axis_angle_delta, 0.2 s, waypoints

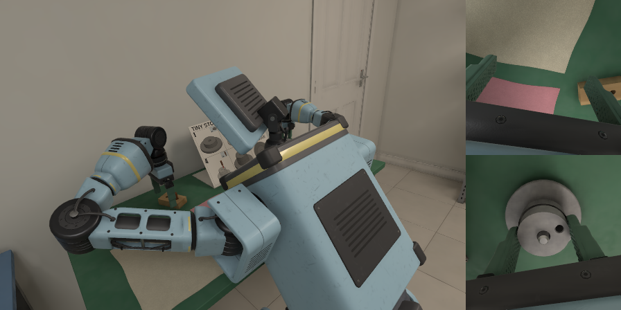R 586 -572 845, 0 0 -100, 1 -100 0, 57. L 411 274 950, 0 0 -100, 100 -3 0, 110. Base. Camera -320 546 1395, 72 -57 -40, -65 -76 -9

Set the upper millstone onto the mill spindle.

right position: -0.5 0.6 3.2; rotation: -0.91 0.26 -0.31 0.3; gripper: 7.5
left position: 0.0 0.0 0.0; rotation: -0.16 0.85 0.50 0.2
base: 0.0 0.0 0.0
